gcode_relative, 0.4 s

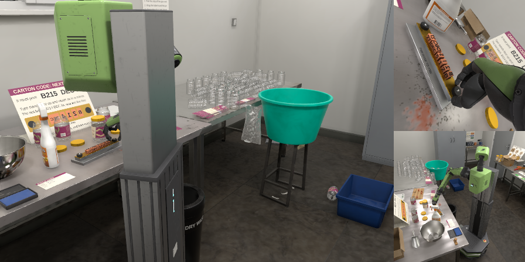R 284 -506 47, 14 -17 -97, 96 26 9, 30, tips 15 24 124, 24 69 126, 6 69 125, -10 40 66. Base. Camera -456 881 614, 21 -92 -33, -97 -23 -1

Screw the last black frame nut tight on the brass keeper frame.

G91 G1 X-0.1 Y0.2 Z-0.8 A0.1 B-0.3 C0.0 S23.5
M100 (thumb) 0.2 4.3 0.0
M100 (index) 0.0 -5.9 0.0
M100 (middle) 0.0 -4.9 0.0
